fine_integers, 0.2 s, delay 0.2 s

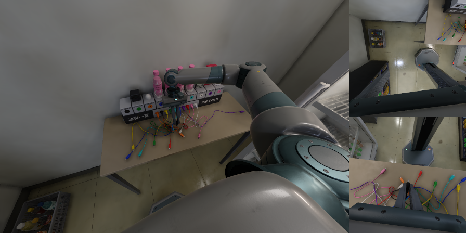R 499 -235 132, -32 6 -95, 19 98 0, 12. L 406 477 505, -12 -4 -99, 3 -100 3, 128. Base. Head -27 50. Camera 124 -34 684, 58 -29 -76, -45 -89 0
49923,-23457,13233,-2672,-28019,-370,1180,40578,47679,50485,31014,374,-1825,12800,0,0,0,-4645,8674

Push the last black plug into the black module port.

52338,-16575,16150,-14065,-24694,-2417,0,40558,47705,50481,31014,376,-1826,12800,15,-2,3,-4642,8674
